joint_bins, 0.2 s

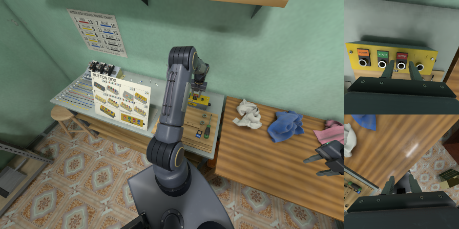R joints -6 37 18 79 -30 75 36, 523 -117 1036, 0 0 -100, -8 -100 0, 39. L joints 33 42 -5 72 -16 54 12, 478 524 866, 0 0 -100, 64 -77 0, 40. Torso joints 530. Base. Head 60 55. Camera 10 64 1532, 29 49 -82, 86 -50 0

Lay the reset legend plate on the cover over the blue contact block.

128 128 128 128 128 128 128 91 119 110 124 139 130 136 143 153 128 128 128 128 128 128
